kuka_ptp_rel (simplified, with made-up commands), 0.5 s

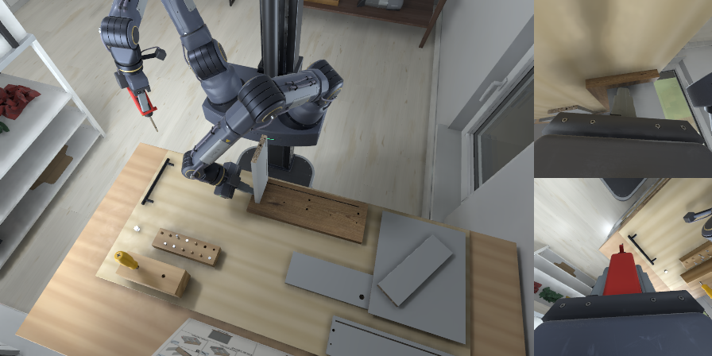R joints -29 -11 -23 114 -31 75 51, 326 -303 293, 9 -9 -99, 61 79 -1, 42. L joints -30 70 6 83 -45 89 -30, 400 61 52, -19 71 -68, -97 -1 25, 0. Torso joints 559. Base. Camera 856 280 988, -48 -17 -86, -30 95 -2

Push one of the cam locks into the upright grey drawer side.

R: GRIP(31.9)
L: PTP_REL {A1 0.33, A2 -0.49, A3 -0.18, A4 0.79, A5 -0.22, A6 -0.41, A7 -0.03}
L: GRIP(0.4)
